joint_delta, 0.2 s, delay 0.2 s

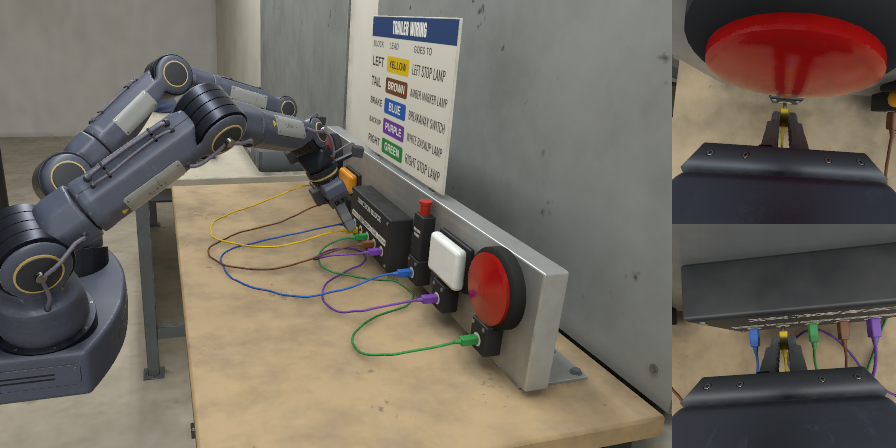R joints -22 62 20 58 -58 59 55, 656 67 60, 46 0 -89, -1 -100 0, 12. L joints 18 45 -4 55 -7 48 -22, 678 442 59, 46 0 -89, 0 -100 0, 12. Torso joints 457. Base. Camera 260 -1113 496, 28 90 -33, 96 -28 4

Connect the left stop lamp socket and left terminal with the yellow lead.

R503528502441507512465488 L497540501431501529502488 B500500500
